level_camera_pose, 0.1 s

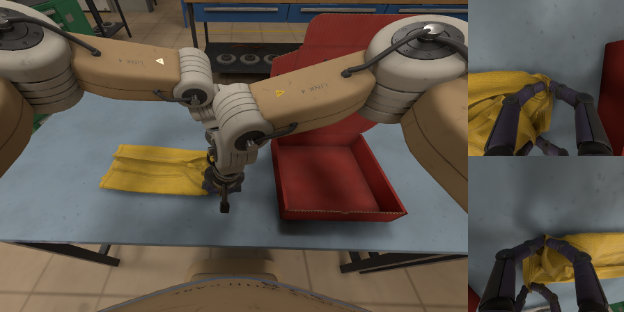R -41 464 232, -17 98 14, -98 -17 1, 2, tips 0 -11 143, 0 7 142. L -7 454 357, 22 96 17, 98 -21 -3, 2, tips 0 11 145, 0 -8 145. Base. Head 0 52. Camera 483, 0 79 61, 100 0 0
R490616308483598514402483501002t500500500i500500500 L498614339522596517598479497002t500500500i500500500 B500500500 E500500

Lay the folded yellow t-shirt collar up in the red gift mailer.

R489616308483597514402482501000t500504499i500496499 L498614339522596517598479497000t500495498i500506498
